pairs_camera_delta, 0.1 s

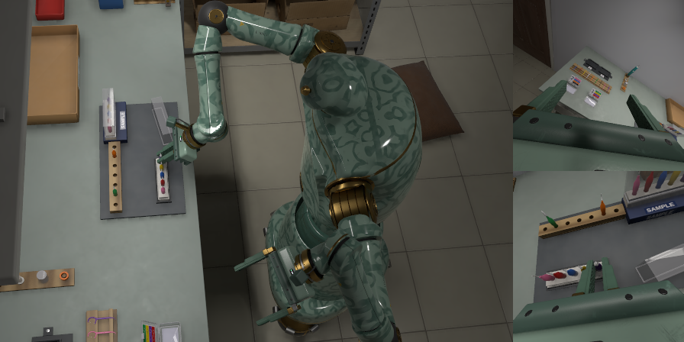R -274 -40 2014, -74 40 54, -12 -86 49, 14. L -10 256 1448, -85 45 27, -39 -89 25, 110. Base. Camera 2573, 8 -50 -86

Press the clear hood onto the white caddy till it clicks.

R: position x=+2 y=-16 z=-26 rotation rx=+0.1 ry=-0.5 rz=-0.9 | L: position x=+0 y=+0 z=+0 | base forward=+0 left=+0 turn_left=+0.0
